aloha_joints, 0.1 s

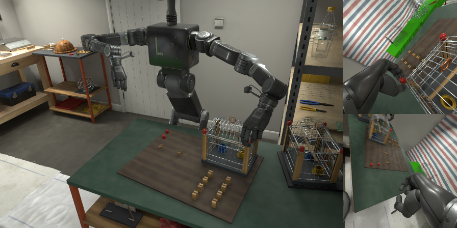R joints 88 47 -90 122 -108 56 -152, 399 -68 224, 0 0 -100, 61 79 0, 4, tips 17 33 106, 18 61 108, 6 43 74, -10 40 66, -22 39 59. L joints 68 65 -57 34 105 -66 -57, 502 654 183, 3 -1 -100, -96 27 -3, 18, tips 14 -29 125, 24 -63 126, 6 -61 125, -10 -43 57, -22 -41 51. Torso joints 388. Base. Camera 1352 854 757, -74 -48 -47, -53 85 -4
[1.190, 1.136, -0.990, 0.597, 1.840, -1.146, -0.987, 0.19, 0.014, -0.029, 0.125, 0.024, -0.063, 0.126, 0.006, -0.061, 0.125, -0.010, -0.043, 0.057, -0.022, -0.041, 0.051, 1.539, 0.824, -1.568, 2.135, -1.892, 0.972, -2.648, 0.04, 0.017, 0.033, 0.106, 0.018, 0.061, 0.108, 0.006, 0.043, 0.074, -0.010, 0.040, 0.066, -0.022, 0.039, 0.059, 0.388, 0.000, 0.000, 0.000]

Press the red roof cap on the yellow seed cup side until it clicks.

[1.191, 1.135, -0.990, 0.596, 1.839, -1.146, -0.987, 0.23, 0.015, -0.028, 0.124, 0.024, -0.065, 0.125, 0.006, -0.065, 0.124, -0.010, -0.041, 0.062, -0.021, -0.039, 0.057, 1.539, 0.824, -1.568, 2.134, -1.892, 0.972, -2.648, 0.04, 0.018, 0.033, 0.106, 0.018, 0.061, 0.108, 0.006, 0.043, 0.074, -0.010, 0.040, 0.066, -0.022, 0.039, 0.060, 0.388, 0.000, 0.000, 0.000]
